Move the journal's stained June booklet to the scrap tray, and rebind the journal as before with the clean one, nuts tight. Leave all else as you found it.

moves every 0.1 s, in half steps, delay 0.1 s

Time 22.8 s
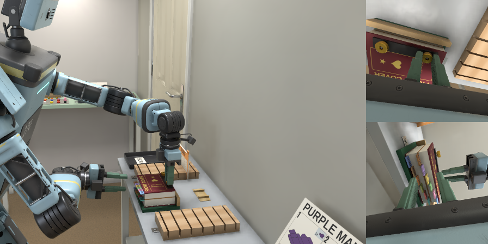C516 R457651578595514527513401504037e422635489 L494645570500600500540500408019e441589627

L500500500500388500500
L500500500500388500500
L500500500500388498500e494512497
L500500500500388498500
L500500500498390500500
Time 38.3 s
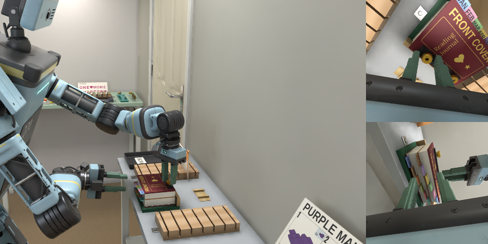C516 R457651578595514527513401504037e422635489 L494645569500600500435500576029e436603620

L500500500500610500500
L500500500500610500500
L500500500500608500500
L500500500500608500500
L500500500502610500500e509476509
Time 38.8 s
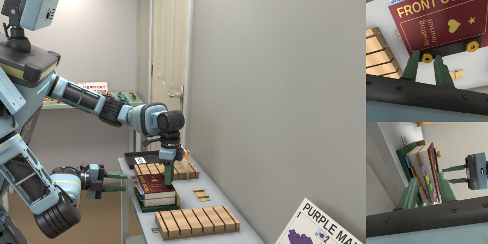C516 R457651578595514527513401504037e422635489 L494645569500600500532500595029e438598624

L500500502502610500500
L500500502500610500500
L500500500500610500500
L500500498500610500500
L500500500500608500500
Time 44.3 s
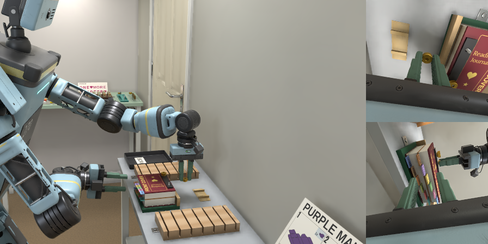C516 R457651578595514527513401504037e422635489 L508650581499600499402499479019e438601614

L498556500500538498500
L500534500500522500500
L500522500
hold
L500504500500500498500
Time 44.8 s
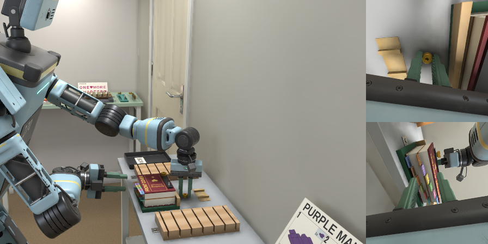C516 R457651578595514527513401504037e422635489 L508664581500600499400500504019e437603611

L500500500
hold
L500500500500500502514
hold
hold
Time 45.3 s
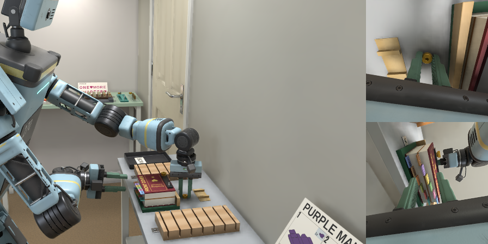C516 R457651578595514527513401504037e422635489 L508664581500600500400500504019e437604611

hold
L500498500
L500488500
L500472500500502500500
L500448498500516498500e507486521
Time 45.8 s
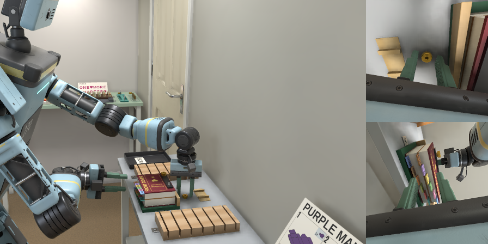C516 R457651578595514527513401504037e422635489 L508662581500600499400500504033e437603611

L500428500500532500500
L496414501500538500500
L487414504500538500500
L464428512500538502500
L443448521502538502500
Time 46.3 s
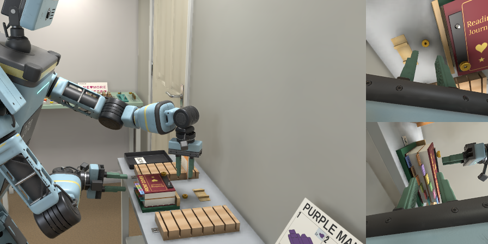C516 R457651578595514527513401504037e422635489 L506642582501600500406501533033e439599618

L428474527500538500500e476514580
L426494527500540502500e475502590
L441504523500540502500e483486574
L464504514500536502500e492478551
L483500506500522502500e499480526
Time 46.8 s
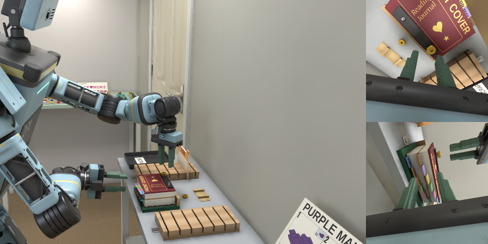C516 R456651579595514527513401504037e422635489 L490637588501600500422501563033e433600638

L494504501
hold
hold
L500510500500516502500
L500522500500532502500
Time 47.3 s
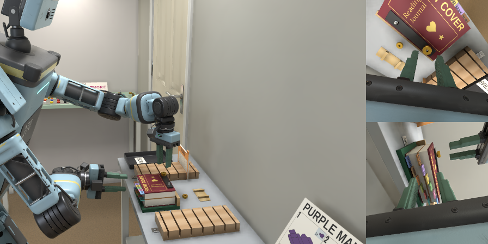C516 R457651578595514527513401504037e422635489 L488637589500600500430500571033e433598641

L500530498500538500500
L500532500500538500500
L500528502500538500500
L500520500500544500500
L500512500500568500500
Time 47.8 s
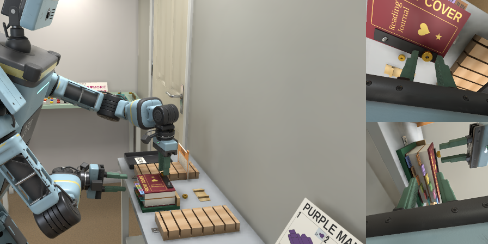C516 R457651578595514527513401504037e422635489 L488645589500600500459500591033e432599641

L500504500500594500500
L500500500500606500500e507476511
L500500500498608502500
L500498500500608502500
L500500500500610500500
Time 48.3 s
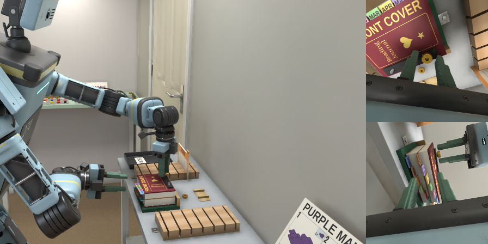C516 R457651578595514527513401504037e422635489 L488646589499600500546501589033e433595643

L500500500498610500500
L500500500498610500500
L500498500500608500500e505478505
L500500500500608500500
L500500500500610500500
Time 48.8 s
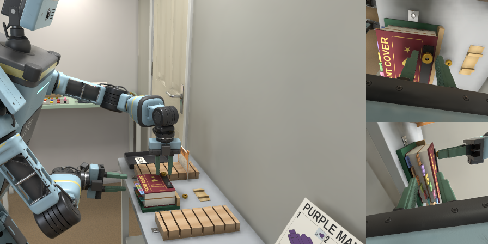C516 R457650578595514527513401504037e422635489 L488646589500600500600500507033e434591645

L500500500500610500500
L500500500500608500500
L500500500500608500500
L500500500500610500500e505482505
L500500500498610502500
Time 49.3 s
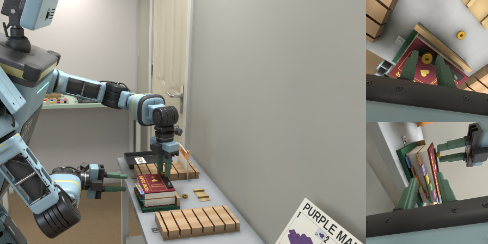C516 R457651578595514527513401504037e422634489 L488646589500600500558500418033e435587645

L500500500498608502500
L500498500500608500500
L500500500500610500500
L500500500498602500500e502486502
L500500500498564500500
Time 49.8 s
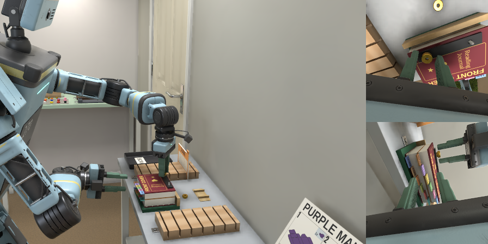C516 R457651578595514527513401504037e422635489 L488646589499600500461500408033e436584646

L500500500500524500500
hold
L500500500
L500498500500498500467
hold
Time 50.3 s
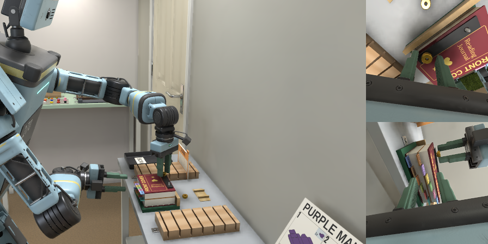C516 R457651578595514527513401504037e422635489 L488646589499600500444500417033e436583646

L500500500
hold
hold
L500500500500490500500
L500500500500472500500
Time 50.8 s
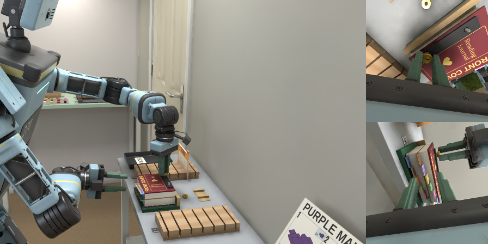C516 R457651578595514527513401504037e422635489 L488646589499600500445500417019e436583646

L500500500500438500500
L500500500500406500500
L500500500502390500500
L500500500502388500500e498508498
L500500500502388500500
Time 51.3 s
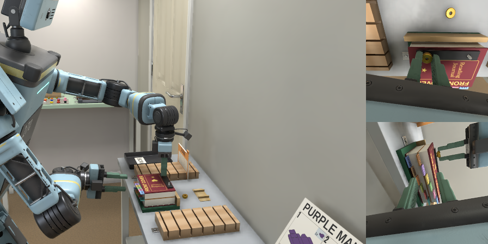C516 R457651578595514527513401504037e422635489 L488646589499600500516500401019e436585646

L500500500502388500500
L500500500502388500500
L500500500500388500500e498508500
L500500500500390500500
L500500500502390500500
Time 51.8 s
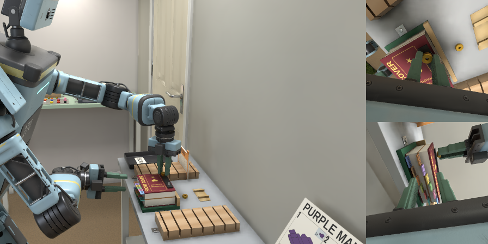C516 R457651578595514527513401504037e422635489 L488646589499600499593500464019e435588645

L500500500502388500500
L500500500500388500500
L500500500500388500500e496512498
L500500500502388500500
L500500500502388500500
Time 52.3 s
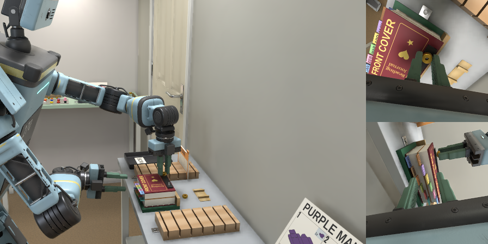C516 R457651578595514527513401504037e422635489 L488646589499600500578501563019e434592644

L500500500500390498500
L500500500500390498500
L500500500500388500500e497514494
L500500500500388500500
L500500500502388500500
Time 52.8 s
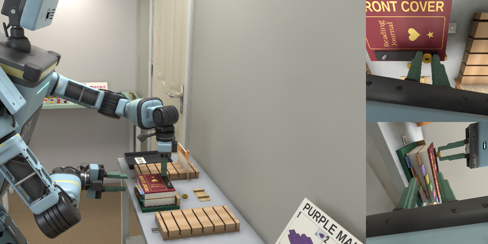C516 R457651578595514527513401504037e422635489 L488645589499600500485500599019e433597643

L500500500502388500500
L500500500500388500500
L500500500500390498500e495518491
L500500500502390498500
L500500500500388500500
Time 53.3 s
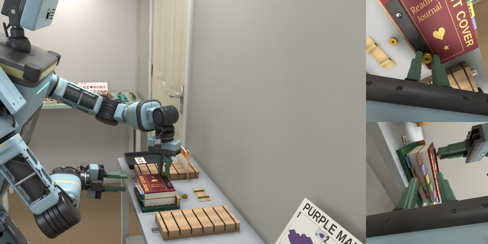C516 R457651578595514527513401504037e422635489 L488645589500600500407500537019e431602640

L500500500500396500511
L500500500500442500500
L500500500500498500500
L500500500500550500500e507484511
L500500500500586500500
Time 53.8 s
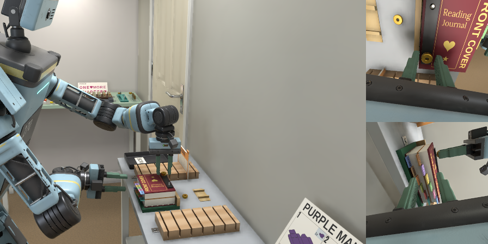C516 R457651578595514527513401504037e422635489 L488645589499600500401499490030e430607637

L500500500500602500500
L500500500500606500500
L500500500498606500500
L500500500498604502500e506476513
L500500500500604502500
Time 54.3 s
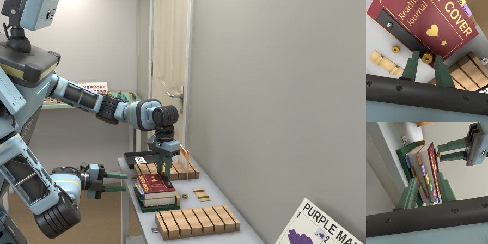C516 R457651578595514527513401504037e422635489 L488646589500600500434500575030e431601641

L500500500500604500500
L500500500500604500500
L500498500500604500500
L500500500498604500500e507478509
L500500500498604502500
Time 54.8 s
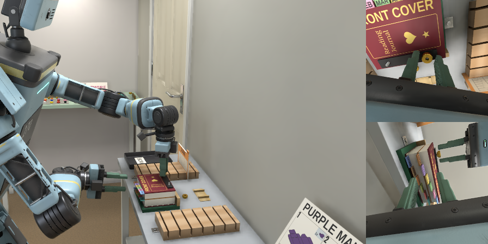C516 R457651578595514527513401504037e422635489 L488645589500600500525500597030e433596643

L500500500500604500500
L500500500500606500500
L500500500500606500500
L500498500500604500500
L500500500500604500500e505480505
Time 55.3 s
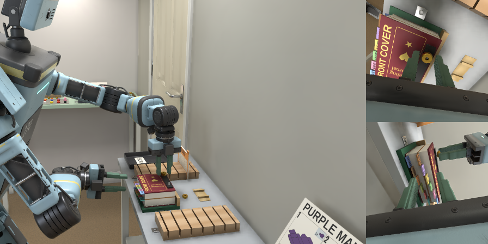C516 R457651578595514527513401504037e422635489 L488645589500600500594500533030e434592644

L500500500500604500500
L500500500500604500500
L500500500498604502500
L502498500498604502500
L500500500500604500500
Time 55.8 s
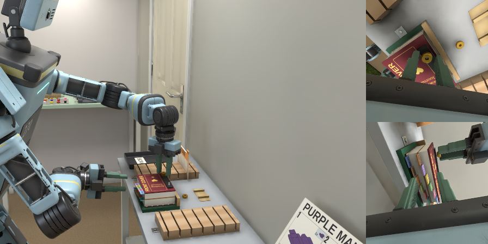C516 R457651578595514527513401504037e422635489 L488645589499600500580500440030e435588645

L500500500500604500500e504484502
L500500500500604500500
L500500500498604500500
L498500500498598500500
L500500500500562500500
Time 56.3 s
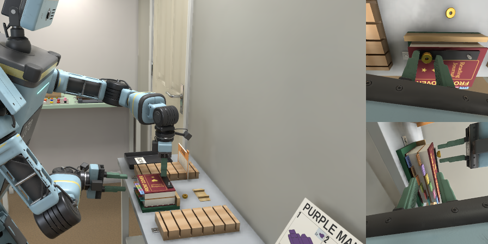C516 R457651578595514527513401504037e422635489 L488645589499600500496500400030e436585646

L500500500500522500500
hold
hold
L500500500500488500470
L502500500500472500500
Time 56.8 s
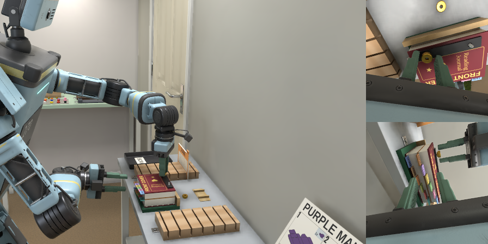C516 R457651578595514527513401504037e422635489 L488645589499600500479500402030e436584646

L500500500500438500500e500500500
L500500500500406500500
L500500500502392500500
L500500500502390500500
L500500500502388500500
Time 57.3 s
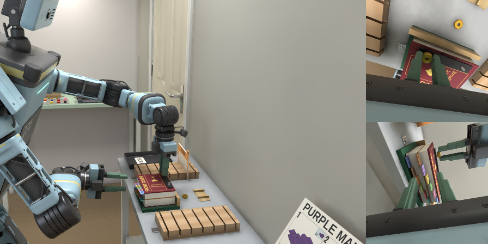C516 R457651578595514527513401504037e422635489 L488645589499600500550500413019e436586646

L500500500500388500500e498508498
L500500500500390500500
L500500500502390500500
L500500500502388500500
L500500500500388500500
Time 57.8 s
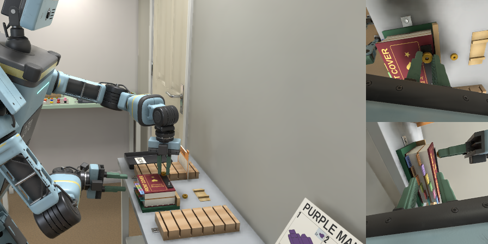C516 R457651578595514527513401504037e422635489 L488645589499600500600501499019e435589645

L500500500500388500500e498512498
L500500500502390500500
L500500500502390500500
L500500500500388500500
L500500500500388498500
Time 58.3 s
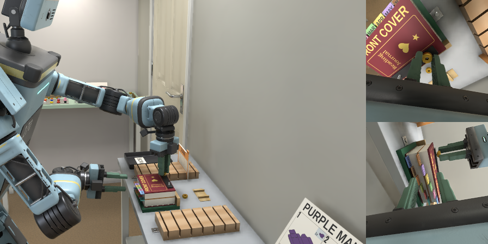C516 R457651578595514527513401504037e422635489 L488645589499600500551500586019e434593644

L500500500500390498500e495514495
L500500500500390500500
L500500500500388500500
L500500500502388500500
L500500498502390500500e497516492
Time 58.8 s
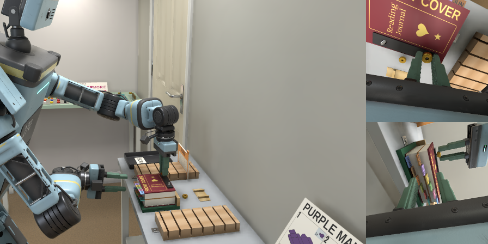C516 R457651578595514527513401504037e422635489 L488645589499600500452500588019e432598642

L500500498500390500500
L500500498500390498500
L500500498500388498500
L500498498500388500500
L500498498500390500500e494518485
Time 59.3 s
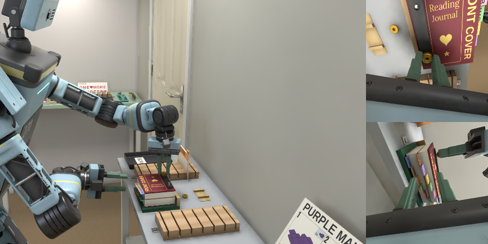C516 R457651579595514527513401504037e422635489 L488645589500600500400500503019e430604639

L500498498500398500510
L500498498500442500500
L500500500500498500500
L500502502500554500500
L500500502500592500500
